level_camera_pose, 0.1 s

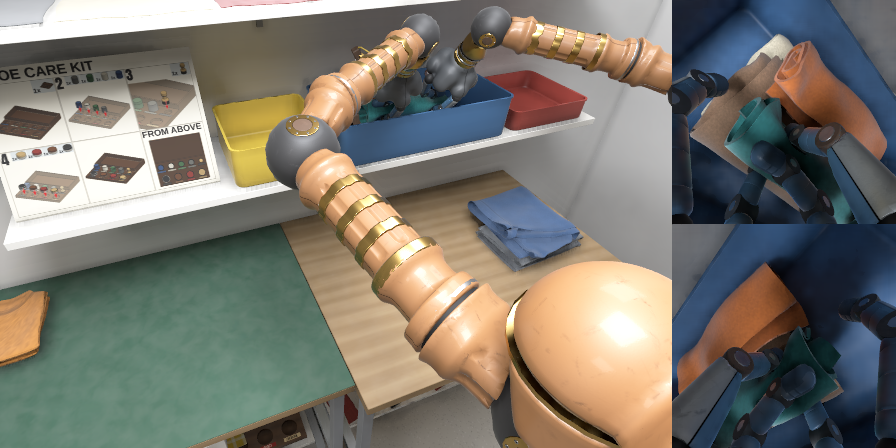R 253 483 1116, -27 80 53, 30 60 -75, 12, tips 0 -12 180, 90 0 179, -1 19 183, 23 0 136. L 120 483 1065, -17 80 57, -30 -60 75, 16, tips 0 13 180, 90 0 179, 0 -22 185, 24 -1 136. Base. Camera 920, 0 64 77, 100 -1 0
R563621529473580553530560425012t500500500i500500500m500500500r500500500 L530621516483580557470440575016t500500500i500500500m500500500r500500500 B500500500

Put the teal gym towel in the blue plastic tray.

R563621529474581553530559425000t500507496m501486493r499500501 L530621516483581556470441575001t500492496m500514494r499501502
